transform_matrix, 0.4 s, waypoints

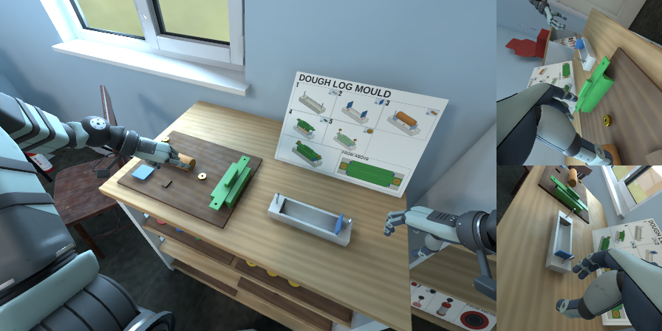R 438 -176 958, 0 1 -100, 53 85 1, 44, tips 12 11 104, 20 67 105, 5 67 105, -9 34 56. L 427 408 935, 39 -8 -92, -24 95 -19, 60, tips 13 10 103, 13 -89 104, 5 -36 62, -9 -34 55. Base. Head 24 47. Camera 126 34 1400, 62 28 -73, 41 -91 0
right matrix: -0.850 0.527 0.004 0.438 0.527 0.850 0.006 -0.176 -0.001 0.007 -1.000 0.958; gripper: 0.044; thumb: 0.012 0.011 0.104; index: 0.020 0.067 0.105; middle: 0.005 0.067 0.105; ring: -0.009 0.034 0.056
left matrix: -0.889 -0.238 0.392 0.427 -0.291 0.953 -0.082 0.408 -0.354 -0.187 -0.916 0.935; gripper: 0.060; thumb: 0.013 0.010 0.103; index: 0.013 -0.089 0.104; middle: 0.005 -0.036 0.062; ring: -0.009 -0.034 0.055
base: 0.000 0.000 0.000
head: 0.427 0.819

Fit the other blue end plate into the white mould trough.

right thumb: 0.013 0.011 0.104; index: 0.020 0.068 0.105; ring: -0.009 0.035 0.055
left matrix: -0.821 -0.002 0.571 0.412 -0.001 1.000 0.003 0.527 -0.571 0.002 -0.821 0.921; thumb: 0.013 0.011 0.103; ring: -0.009 -0.034 0.056
